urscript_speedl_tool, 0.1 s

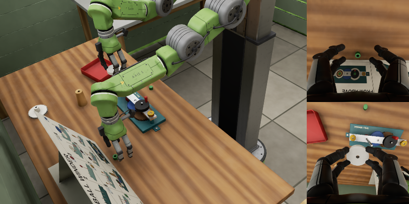R -230 752 1056, 0 100 0, 67 0 -74, 37, tips 19 -27 146, 18 26 146, -18 27 146, -18 -28 146. L -213 888 757, 0 100 0, 56 0 -83, 71, tips 18 48 147, 18 -39 147, -18 -40 147, -18 40 147. Base. Camera 1780, -7 67 74, 100 10 0

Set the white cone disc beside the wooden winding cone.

speedl(in_tool([-0.074, -0.250, 0.000, -0.03, 0.02, -0.73]), a=5) # right
rq_move(209) # right
set_thumb([0.000, 0.000, 0.000]) # right
set_index([0.000, 0.000, 0.000]) # right
set_middle([0.000, 0.000, 0.000]) # right
set_ring([0.000, 0.000, 0.000]) # right
speedl(in_tool([-0.003, -0.003, 0.008, 0.00, 0.00, 0.00]), a=5) # left
rq_move(148) # left
set_thumb([0.000, -0.027, 0.000]) # left
set_index([0.000, 0.037, 0.000]) # left
set_middle([0.000, 0.033, 0.000]) # left
set_ring([0.000, -0.031, 0.000]) # left
set_base([0.000, 0.000, 0.00])
